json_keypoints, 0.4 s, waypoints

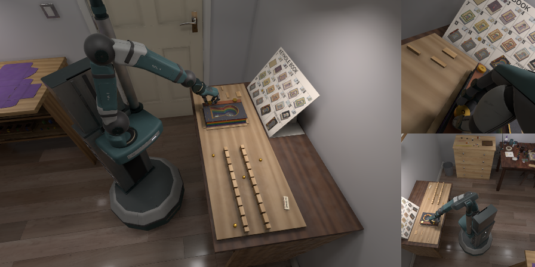R 270 437 86, -14 14 -98, 69 73 1, 16, tips 15 29 125, 25 59 126, 6 61 124. Base. Camera 755 -225 811, -41 48 -77, 78 63 -2
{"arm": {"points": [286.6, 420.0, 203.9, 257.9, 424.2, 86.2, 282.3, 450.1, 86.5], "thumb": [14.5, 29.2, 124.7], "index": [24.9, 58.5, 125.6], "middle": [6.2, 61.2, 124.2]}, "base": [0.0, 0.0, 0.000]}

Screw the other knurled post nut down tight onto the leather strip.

{"arm": {"points": [286.2, 420.3, 201.3, 250.5, 417.3, 83.6, 288.2, 457.1, 83.9], "thumb": [14.5, 20.7, 124.7], "index": [25.2, 71.3, 125.4], "middle": [6.4, 72.5, 125.1]}, "base": [-0.1, 0.0, 0.000]}
